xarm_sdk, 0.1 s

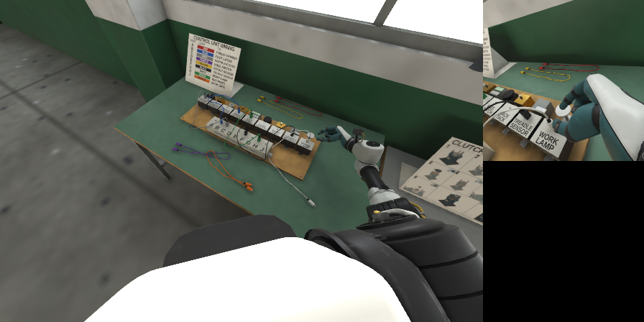R 495 -510 127, 48 64 -59, 83 -56 7, 9, tips 15 30 124, 15 65 125, 6 44 74, -10 41 66, -21 39 60. Base. Head -12 57. Camera 63 -21 736, 52 -11 -85, -21 -98 0
arm.set_servo_cartesian([495.2, -510.2, 126.6, 173.4, -53.2, 61.3])
arm.set_gripper_position(78)
arm.move_thumb(15.1, 30.4, 124.2)
arm.move_index(15.4, 64.7, 125.0)
arm.move_middle(6.1, 43.9, 74.1)
arm.move_ring(-9.8, 40.5, 65.6)
arm.move_little(-21.2, 39.3, 59.5)
base.move(0.0, 0.0, 0.0)
head.move(-12.3, 57.4)

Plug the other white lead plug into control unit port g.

arm.set_servo_cartesian([478.8, -538.8, 144.8, 163.4, -49.7, 69.8])
arm.set_gripper_position(37)
arm.move_thumb(15.1, 34.4, 124.3)
arm.move_index(15.4, 61.7, 125.0)
arm.move_middle(5.7, 43.8, 73.7)
arm.move_ring(-9.8, 40.8, 64.9)
arm.move_little(-20.6, 39.3, 58.8)
